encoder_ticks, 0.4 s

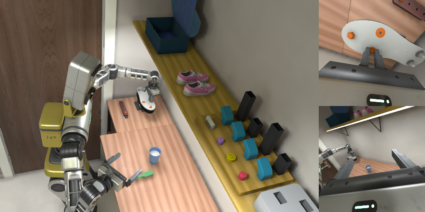R joints 12 54 62 119 -58 88 -13, 300 -360 1300, 68 73 -7, 73 -68 2, 110. L joints 74 62 -77 64 -96 85 -154, 489 489 918, 0 0 -100, -42 91 0, 14. Torso joints 438. Base. Camera 226 -1117 2315, 15 73 -66, 99 -8 14
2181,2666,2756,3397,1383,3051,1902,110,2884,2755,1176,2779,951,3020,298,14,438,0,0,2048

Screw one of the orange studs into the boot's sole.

2181,2666,2756,3397,1383,3051,1902,110,2884,2756,1176,2782,951,3020,282,25,438,0,0,2048
